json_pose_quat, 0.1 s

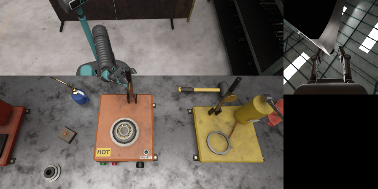R 207 -543 413, 46 -53 71, 74 68 3, 45. Camera 208 -902 994, 6 42 -91, 99 -16 0
{"arm": {"position": [0.207, -0.543, 0.413], "rotation": [0.848, 0.166, 0.345, -0.367], "gripper": 0.045}}

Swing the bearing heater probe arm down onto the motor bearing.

{"arm": {"position": [0.208, -0.544, 0.413], "gripper": 0.005}}
